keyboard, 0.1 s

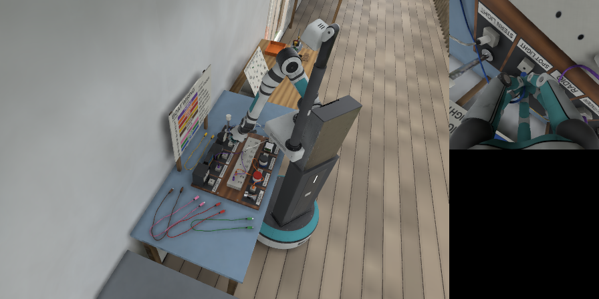R 112 1302 1217, -26 91 33, -65 9 -75, 1, tips 0 -7 144, 8 -2 145, 5 7 144, -5 7 145, -8 -2 145. Base. Camera 2196, 3 76 65, 100 -4 0

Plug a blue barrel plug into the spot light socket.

> f1 z34
